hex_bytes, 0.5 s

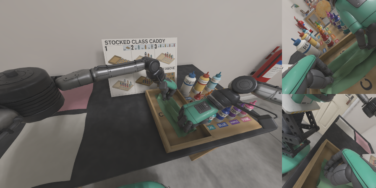R 199 359 179, -1 100 1, -97 0 -23, 0, tips 16 41 123, 22 55 125, 3 54 125, -13 49 122, -28 51 109. L 143 357 342, 0 100 1, -97 1 -23, 0, tips 13 -40 125, 21 -51 126, 3 -51 126, -13 -47 122, -28 -49 109. Base. Head -9 31. Camera 400, 2 69 72, 100 -3 0

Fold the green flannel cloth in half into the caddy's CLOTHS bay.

80982F729800800800FFF8008008008008008008008008008008008008008008007FE80B72C800800800FFF800800800800800800800800800800800800800800800800800800800800
